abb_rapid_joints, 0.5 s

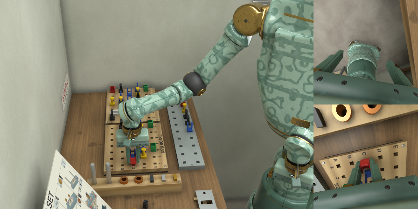R joints 13 30 13 76 64 -115 -16, 388 -502 848, 0 0 -100, 60 -80 0, 21. L joints 14 -3 -35 102 66 -150 99, 346 43 899, 0 0 -100, 0 -100 0, 110. Torso joints 440. Base. Camera 1315 165 1774, -73 -45 -52, -52 85 0
T_ROB_R: MoveAbsJ [13.5,29.8,12.6,76.3,64.3,-115.3,-15.9], vmax, fine, tool0;
T_ROB_R: g_MoveTo 21.4;
T_ROB_L: MoveAbsJ [14.5,-3.2,-35.5,102.3,65.8,-149.5,98.6], vmax, fine, tool0;
T_ROB_L: g_MoveTo 110.0;
Set_torso [439.5];
Set_base [0.0,0.0,0.0];

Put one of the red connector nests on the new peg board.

T_ROB_R: MoveAbsJ [13.9,29.7,11.6,73.6,62.6,-112.0,-18.0], vmax, fine, tool0;
T_ROB_R: g_MoveTo 0.0;
Set_base [-0.1,0.1,0.0];
